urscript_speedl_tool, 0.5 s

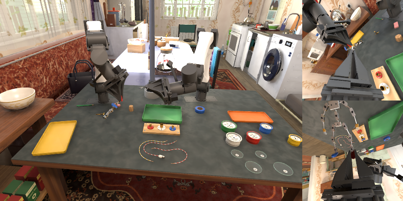R -131 355 680, 59 79 -15, 34 -8 94, 12. L -11 318 722, -98 22 -4, 17 85 49, 4. Camera 527, 0 47 88, 100 -1 0

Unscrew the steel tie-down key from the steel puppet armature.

speedl(in_tool([0.018, -0.079, 0.005, 0.49, 0.11, 0.74]), a=5) # right
rq_move(249) # right
speedl(in_tool([0.001, 0.002, -0.003, 0.00, 0.00, -0.01]), a=5) # left
rq_move(247) # left
